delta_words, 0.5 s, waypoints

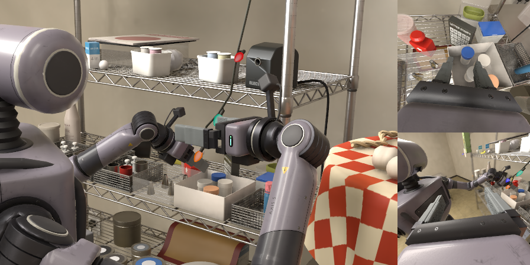R 12 238 935, -70 8 71, 71 3 70, 94. L 3 469 1457, 64 61 46, 57 2 -82, 49. Camera 581, 0 25 97, 100 -2 0

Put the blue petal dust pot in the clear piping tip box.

R right 0 L right 40 away 4 tipnear 1 ccw 4 tipleft 1
